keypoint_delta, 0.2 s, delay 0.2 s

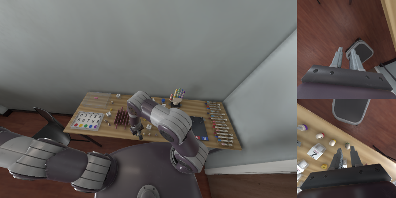R -87 832 283, 1 100 -1, -82 0 -58, 26. L -504 777 84, 0 100 0, 78 0 62, 26. Base. Camera 898, 0 79 61, 100 0 0

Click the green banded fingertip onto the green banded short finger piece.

R498538498499500501497500504 L500500500500500500500500500 B500500500
